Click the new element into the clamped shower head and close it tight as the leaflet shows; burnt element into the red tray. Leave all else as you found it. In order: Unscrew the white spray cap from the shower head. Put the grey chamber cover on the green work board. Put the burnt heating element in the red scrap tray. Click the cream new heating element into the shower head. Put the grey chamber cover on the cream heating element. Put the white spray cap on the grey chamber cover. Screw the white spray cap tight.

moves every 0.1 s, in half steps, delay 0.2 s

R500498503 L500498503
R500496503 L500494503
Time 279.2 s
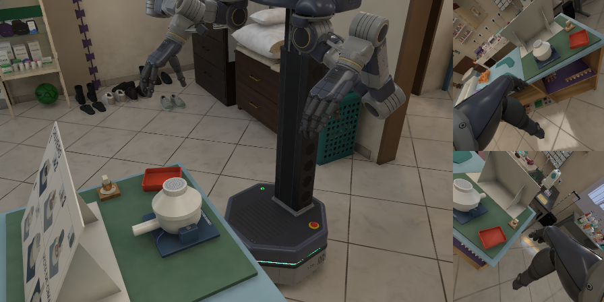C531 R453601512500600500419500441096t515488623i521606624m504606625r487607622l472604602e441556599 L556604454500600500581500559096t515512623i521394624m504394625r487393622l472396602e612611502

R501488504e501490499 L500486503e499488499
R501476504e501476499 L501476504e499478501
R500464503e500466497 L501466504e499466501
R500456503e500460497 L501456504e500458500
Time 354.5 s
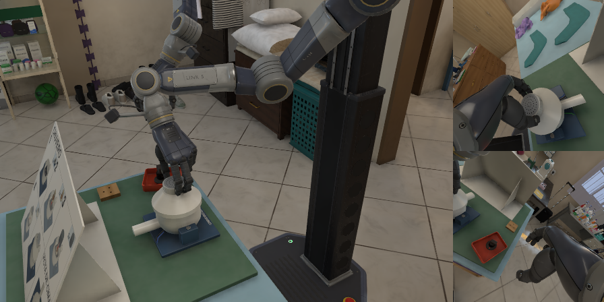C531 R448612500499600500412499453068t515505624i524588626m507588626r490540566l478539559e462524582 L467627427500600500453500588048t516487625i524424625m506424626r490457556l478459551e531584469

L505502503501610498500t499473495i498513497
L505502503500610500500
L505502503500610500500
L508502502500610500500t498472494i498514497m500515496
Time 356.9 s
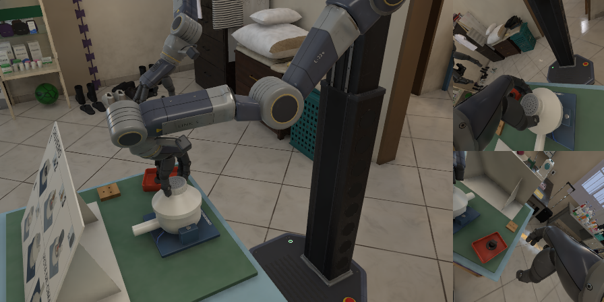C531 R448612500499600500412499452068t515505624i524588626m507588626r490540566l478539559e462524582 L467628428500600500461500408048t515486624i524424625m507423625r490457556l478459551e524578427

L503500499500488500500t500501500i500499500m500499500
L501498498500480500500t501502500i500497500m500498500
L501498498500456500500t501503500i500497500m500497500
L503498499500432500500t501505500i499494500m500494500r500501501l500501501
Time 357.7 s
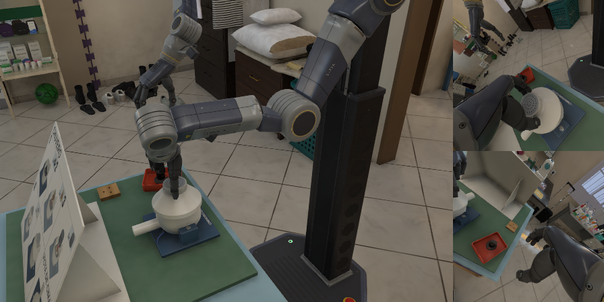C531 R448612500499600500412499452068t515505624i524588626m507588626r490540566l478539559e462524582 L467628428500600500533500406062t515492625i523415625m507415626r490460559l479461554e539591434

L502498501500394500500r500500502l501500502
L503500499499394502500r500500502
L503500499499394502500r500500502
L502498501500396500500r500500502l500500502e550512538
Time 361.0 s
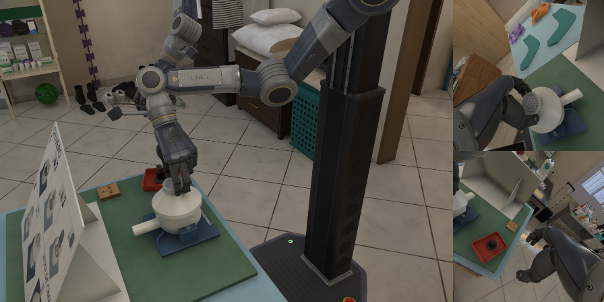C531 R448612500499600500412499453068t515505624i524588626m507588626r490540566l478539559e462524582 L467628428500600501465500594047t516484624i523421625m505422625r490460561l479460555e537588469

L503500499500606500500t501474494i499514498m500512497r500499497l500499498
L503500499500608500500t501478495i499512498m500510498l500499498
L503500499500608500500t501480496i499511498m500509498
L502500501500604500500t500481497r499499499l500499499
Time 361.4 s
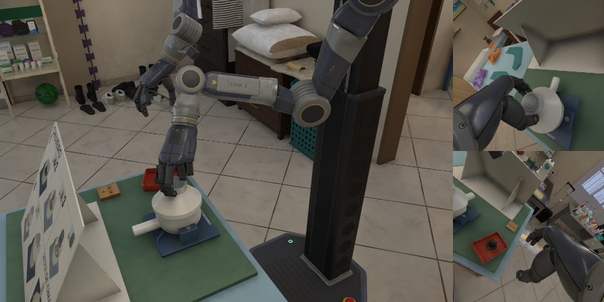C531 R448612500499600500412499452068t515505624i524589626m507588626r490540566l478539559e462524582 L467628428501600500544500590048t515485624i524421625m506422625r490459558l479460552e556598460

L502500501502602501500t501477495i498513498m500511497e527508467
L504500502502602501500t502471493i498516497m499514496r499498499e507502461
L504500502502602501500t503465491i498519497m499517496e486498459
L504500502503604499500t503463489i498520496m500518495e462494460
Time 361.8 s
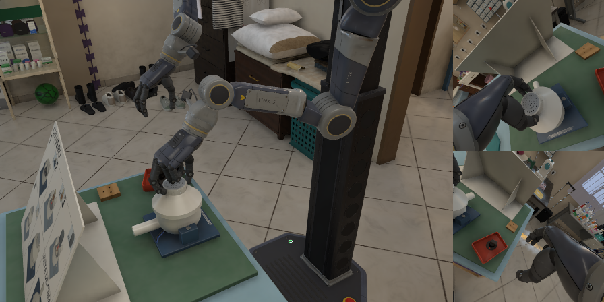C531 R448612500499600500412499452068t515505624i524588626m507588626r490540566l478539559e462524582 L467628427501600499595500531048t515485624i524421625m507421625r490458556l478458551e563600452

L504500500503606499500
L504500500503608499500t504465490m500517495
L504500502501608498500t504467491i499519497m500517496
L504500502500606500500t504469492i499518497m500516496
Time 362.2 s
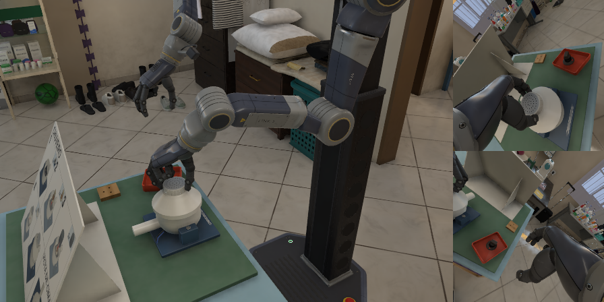C531 R448612500499600500412499453068t515505624i524588626m507588626r490540566l478539559e462524582 L467628428500600499589500454048t514484624i523421625m506421625r490457556l478458551e552598444

L504500500500606500500t504471493i499516498m500514497
L506500501500608500500t504473494i499514498m500512497
L506500501501606498500t504474495
L505500498501592498500t504476495i499513498m500511498
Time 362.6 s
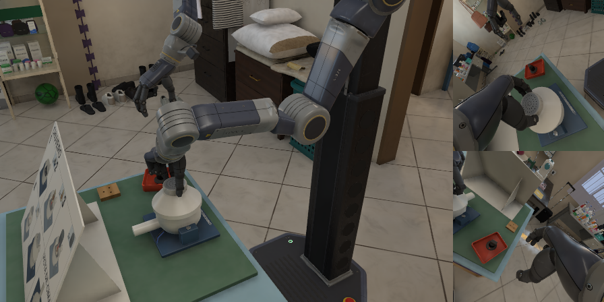C531 R448612500499600500412499453068t515505624i524588626m507588626r490540566l478539559e462524582 L466628428500600499526500404048t514485624i524422625m506422625r490457556l478458551e535588433

L507500499500572500500i499512498m500510498
L507500499500542500500
L507500499498516499500t505472494i498514498m500512497
Lt505470493i498515497m500513496
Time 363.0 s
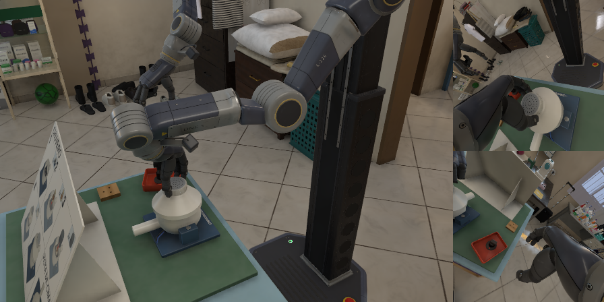C531 R448612500499600500412499453068t515505624i524588626m507588626r490540566l478539559e463524582 L466628428500600500464500407048t514485624i524422625m506422625r490457556l478458551e525578427

Lt505469493
L504498500500500500500
hold
hold
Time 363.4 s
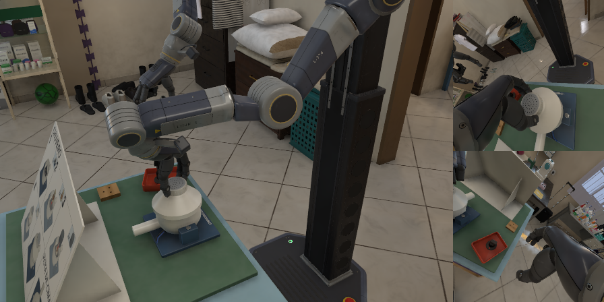C531 R448612500499600500412499453068t515505624i524588626m507588626r490540566l478539559e462524582 L466628428500600500461500408048t514485624i523422625m506422625r490457556l478458551e524577427

hold
Lt505470493m500512497
L505498498499496502500t502485498i500507499m500506499
L505500498499492502500t500501500i500499500m500499500
L505500498500486500500t500502500i500498500m500499500
L505500498500478500500t501502500i500497500m500497500
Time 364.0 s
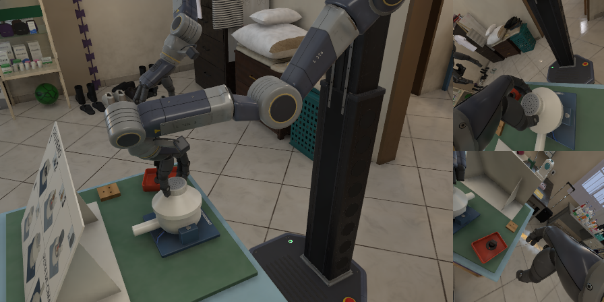C531 R448612500499600500412499452068t515505624i524588626m507588626r490540566l478539559e462524582 L466628428500600500461500408049t514486624i523422625m506422625r490457556l478458551e525578428

L504500497499454502500t501503500i500496500m500496500
L503500499499430502500t501506500i500495500m500494500r500501502l500501502
L502500501500410500500t501504500m500496500r500501504l501503503
L502500501500398500500t501501500m500498500r501503505l501502505
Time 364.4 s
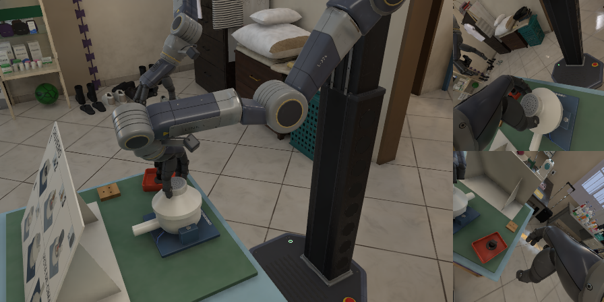C531 R448612500499600500412499452068t515505624i524588626m507588626r490540566l478539559e462524582 L467628428500600500487500401056t514490624i523418625m506418625r490457556l478458551e531584430

L503498499500394500500r500501506
L503498499500392500500l500500502
L502500501500392500500r500499503l500500502
L503500499500392500500r500500502
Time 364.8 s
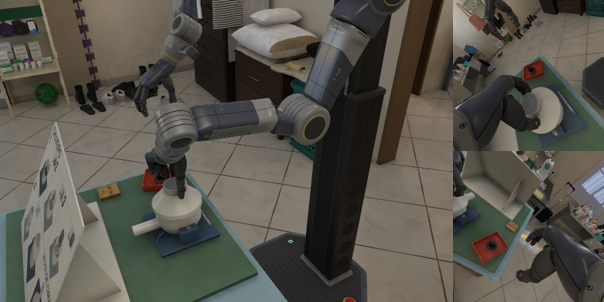C531 R448612500499600500412499452068t515505624i524588626m507588626r490540566l478539559e462524582 L467628428500600500560500420062t515492624i523415625m506415625r490460562l479461556e547596440

L503500499500394500500r500500502l500500502
L502498501499396502500e552512534
L501498503497398501500l501500502e531506539
L499500502498398499500l501500501e508500540
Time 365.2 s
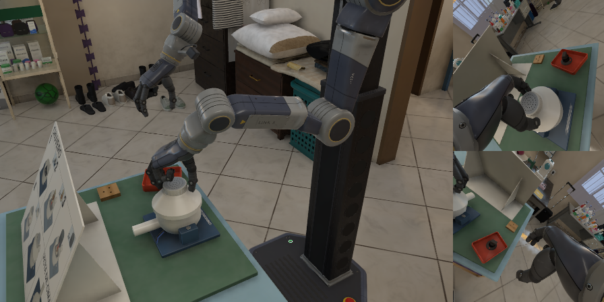C531 R448612500499600500412499453068t515505624i524588626m507588626r490540566l478539559e462524582 L467628427501600501599499490062t515492624i523415625m506415625r490459565l478461558e562600449

L500500500500396500500e484494543
L501500503500394500500
L503502504498392499500
L502500501499390497500
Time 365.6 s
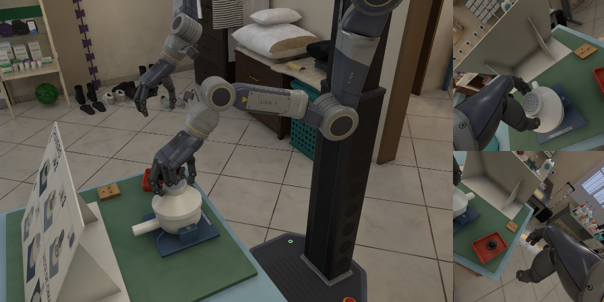C531 R448612500499600500412499452068t515505624i524588626m507588626r490540566l478539559e462524582 L467628427500600501577500564062t515492624i523415625m506415625r490459566l479461559e561600457

L501498503499390497500e408458553
L501498503499392497500
L503500504499392497500
L502498501499392497500
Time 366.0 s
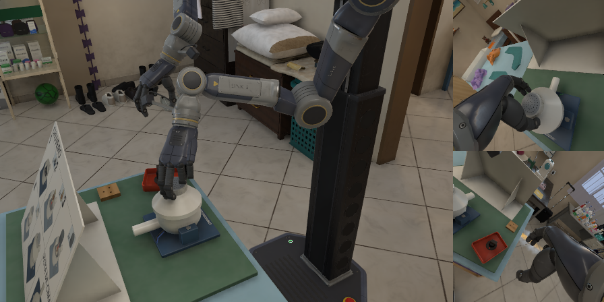C531 R448612500499600500412499452068t515505624i524588626m507588626r490540566l478539559e462524582 L467628427499600501505499600062t515492624i523415625m506415625r490459566l479461559e543592467

L502496501501408498500
L503496499500428500500
L504498500500456500500
L504498500500484500500
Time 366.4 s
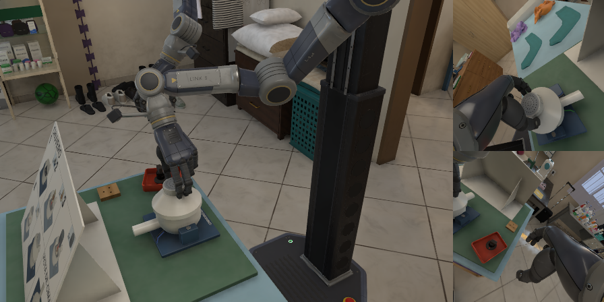C531 R448612500499600500412499453068t515505624i524589626m507588626r490540566l478539559e462524582 L467628428500600500436500577062t515492624i523415625m506415625r490459566l479461559e524578468

hold
hold
L502498501
hold
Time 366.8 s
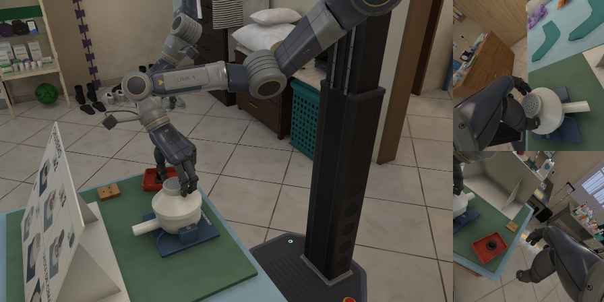C531 R448612500499600500412499453068t515505624i524589626m507588626r490540566l478539559e462524582 L467628428500600500426500567062t515492624i523415625m506415625r490459566l479461559e523577467

hold
L502500501
hold
hold
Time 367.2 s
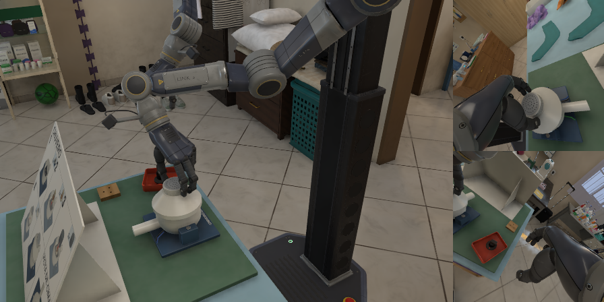C531 R448612500499600500412499453068t515505624i524589626m507588626r490540566l478539559e462524582 L467628428500600500426500568062t515492624i523415625m506415625r490459566l479461559e522577467

Lt500497500i500503500m500502500
L503498499500502500500t500488500i500511500m500511500
L504498497500504500500t500488500i500512500m500512500
L504500497500508500500t500489500i500507500m500511500
L503500499500516500500t501485498i500506499m500504498r500500499l500500499
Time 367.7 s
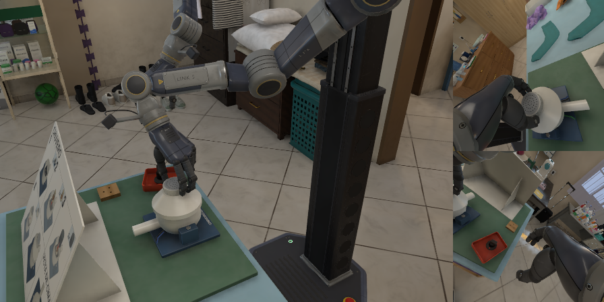C531 R448612500499600500412499452068t515505624i524589626m507588626r490540566l478539559e462524582 L467628428500600500427500569050t515486625i523421626m506422626r490459566l479461559e523577467

L502500501500526500500t503468493i499513498m500511496r500500497l500500497
L502500501502548501500t504455485i498521495m499518493
L503500499502570501500t504458486r500500497l501499497e561546510
L503500499500586500500t504456484i498525494m500522493r500500497l501499498
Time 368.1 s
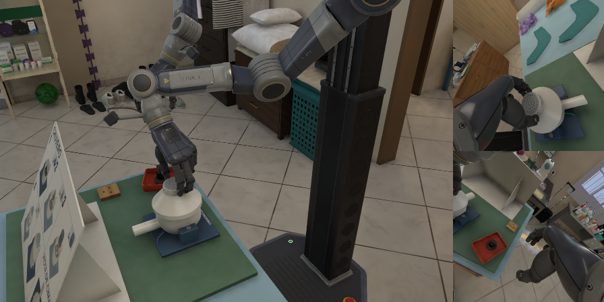C531 R448612500499600500412499452068t515505624i524589626m507588626r490540566l478539559e462524582 L467628428500600501445500583048t515484624i524421626m506422625r490459563l479461557e528582468

L503500499499596502500l501499498
L503500499499600502500r500500497l500500498
L501500498500602500500
L500500500500602500500r500499497l500500498
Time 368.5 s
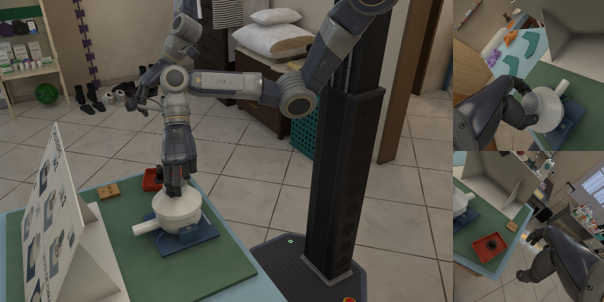C531 R448612500499600500412499452068t515505624i524588626m507588626r490540566l478539559e462524582 L467628428500600500512500599047t515484624i524421625m507422625r490459560l479460554e547594465

L502500501500600500500
L502500501500598500500
L502500501500598500500t506457484r500499498l500499499
L502500501500598500500e512504473
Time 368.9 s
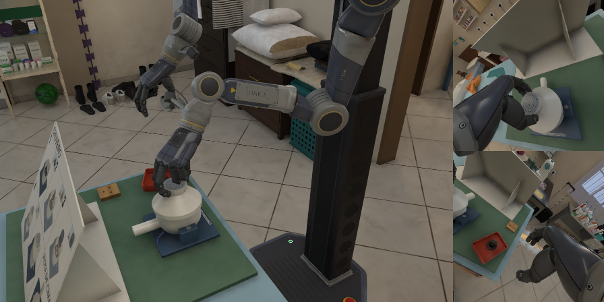C531 R448612500499600500412499452068t515505624i524589626m507588626r490540566l478539559e462524582 L467628428501600500578499563047t514484624i524421625m507422625r490459558l479460552e561600457

L503500504502600501500e493502467
L503500504502600501500
L503500504500598500500
L503500504500598500500
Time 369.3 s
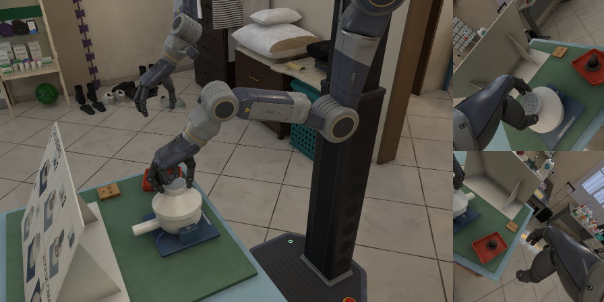C531 R448612500499600500412499453068t515505624i524588626m507588626r490540566l478539559e462524582 L467628427500600500600500493047t514484624i524421625m507422625r490458556l478459551e560600451

L504500505500602500500
L504500505500602500500
L504500505501602498500
L505500503501602498500
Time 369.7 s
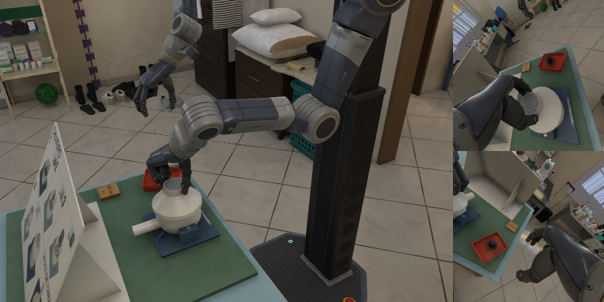C531 R448612500499600500412499453068t515505624i524588626m507588626r490540566l478539559e462524582 L466628427500600499567500426047t514484624i524422625m507422625r490458556l478459551e545595444

L505500503500600500500
L505500503500588500500
L508500502501574498500
L509500500499546497500
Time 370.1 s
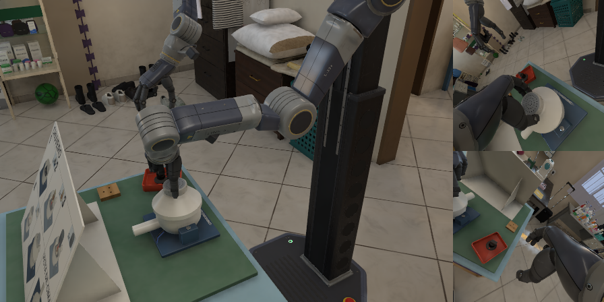C531 R448612500499600500412499453068t515505624i524589626m507588626r490540566l478539559e462524582 L466628428499600500501500400047t518485624i523422625m506423625r490458556l478459551e530585434

hold
Lt495456484m501518494r499499499l500499499
hold
Lt495461488i499521496m501515495
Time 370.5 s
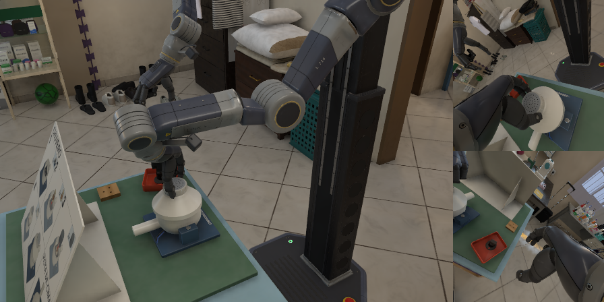C531 R448612500499600500412499453068t515505624i524588626m507588626r490540566l478539559e463524582 L466628428499600500482500402046t523484624i522421625m505425625r490458556l478459551e527582431

L512498499500502500500t497483497i500509499m501507498
L512496499t500501500i500499500m501500500r501501501l500501501
Lt501502500i500498500m500498500
L509496500498500499500t501503500i500497500m500498500
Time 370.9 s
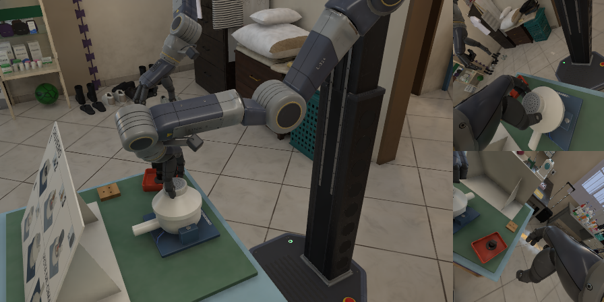C531 R448612500499600500412499452068t515505624i524588626m507588626r490540566l478539559e462524582 L466628428499600501482500402048t522486624i522421625m505424625r490457556l478458551e527582432

Lt501503500i500496500m500497500
Lt497510500i501490500m501490500r500501502l501500501
L500482500500488500500t495512500i501488500m501484500r500501506l501503503
L501458498500474500500t494508500i501493500m501490500l501502505
